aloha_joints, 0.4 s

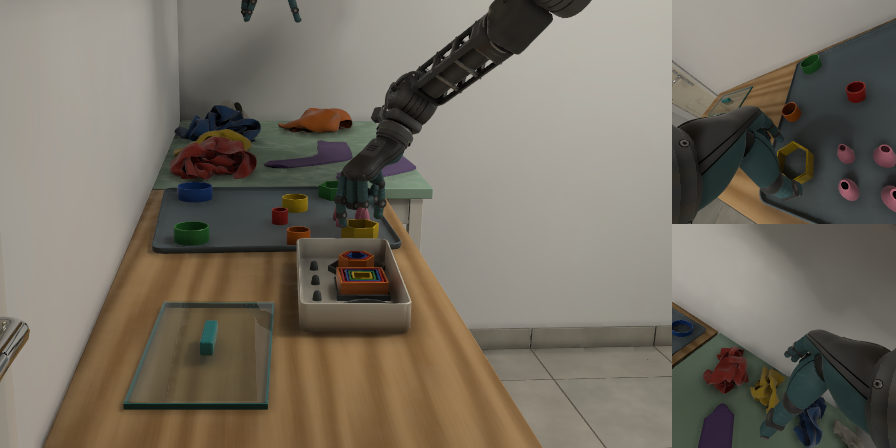R joints 47 86 -62 137 -135 61 -118, 432 -299 349, 1 1 -100, 100 0 1, 96, tips 15 -12 123, 21 106 124, 4 106 125, -13 107 122. L joints -1 65 -61 115 -10 -67 115, 300 347 45, -1 0 -100, -81 -59 1, 46, tips 15 -5 124, 15 -88 126, 6 -44 74, -10 -40 66. Torso joints 546. Base. Camera 508 1805 447, -11 -96 -27, -99 11 2
[-0.022, 1.127, -1.062, 2.000, -0.174, -1.166, 2.005, 0.47, 0.015, -0.005, 0.124, 0.015, -0.088, 0.126, 0.006, -0.044, 0.074, -0.010, -0.040, 0.066, 0.826, 1.497, -1.076, 2.399, -2.357, 1.069, -2.054, 1.00, 0.015, -0.012, 0.123, 0.021, 0.106, 0.124, 0.004, 0.106, 0.125, -0.013, 0.107, 0.122, 0.546, 0.000, 0.000, 0.000]

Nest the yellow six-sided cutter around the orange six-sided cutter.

[-0.024, 1.099, -1.066, 1.961, -0.190, -1.151, 2.008, 0.48, 0.015, -0.005, 0.124, 0.015, -0.089, 0.126, 0.006, -0.044, 0.074, -0.010, -0.041, 0.065, 0.826, 1.498, -1.076, 2.399, -2.357, 1.069, -2.054, 1.00, 0.015, -0.012, 0.123, 0.021, 0.106, 0.124, 0.004, 0.106, 0.125, -0.013, 0.107, 0.122, 0.546, 0.000, 0.000, 0.000]
